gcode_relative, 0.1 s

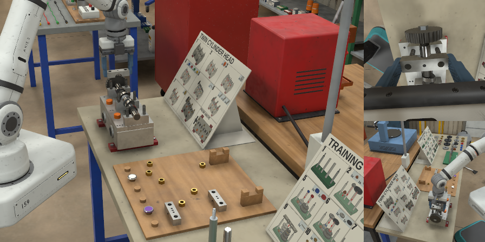R 78 549 175, 0 0 -100, 68 73 0, 77. Base. Camera 1042 -884 871, -40 80 -46, 89 46 2

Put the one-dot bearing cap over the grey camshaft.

G91 G1 X0.1 Y0.0 Z-5.0 A0.0 B0.0 C0.0 S67.2
